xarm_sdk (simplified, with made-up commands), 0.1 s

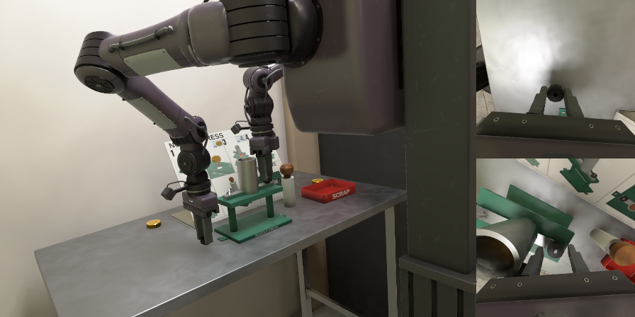R 472 -85 148, 0 0 -100, 52 -85 0, 44. L 446 164 40, 0 0 -100, 100 -1 0, 31. Base. Camera -364 579 421, 81 -55 -20, -58 -81 -11
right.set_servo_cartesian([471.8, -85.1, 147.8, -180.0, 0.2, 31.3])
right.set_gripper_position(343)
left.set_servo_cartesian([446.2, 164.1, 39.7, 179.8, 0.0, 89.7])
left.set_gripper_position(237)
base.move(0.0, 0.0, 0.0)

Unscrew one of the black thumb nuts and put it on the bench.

right.set_servo_cartesian([471.4, -85.5, 142.8, -180.0, 0.1, 31.4])
left.set_servo_cartesian([446.7, 163.6, 24.4, 179.7, 0.1, 89.8])
left.set_gripper_position(119)
